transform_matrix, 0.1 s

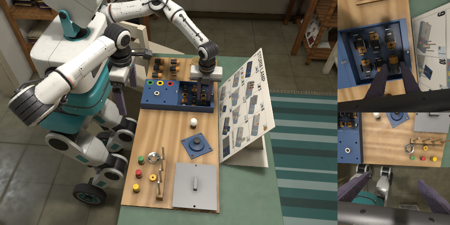R 316 -197 283, 0 0 -100, 0 -100 0, 128. L 571 52 72, 0 1 -100, 100 8 0, 34. Base. Camera 604 -866 1049, -13 63 -77, 98 19 -2
right matrix: 1.000 -0.001 0.001 0.316 -0.001 -1.000 0.002 -0.197 0.001 -0.002 -1.000 0.283; gripper: 0.128
left matrix: -0.077 0.997 0.004 0.571 0.997 0.077 0.007 0.052 0.007 0.004 -1.000 0.072; gripper: 0.034
base: 0.000 0.000 0.000

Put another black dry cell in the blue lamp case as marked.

left matrix: 0.122 0.993 0.004 0.538 0.993 -0.122 0.007 0.072 0.007 0.003 -1.000 0.094
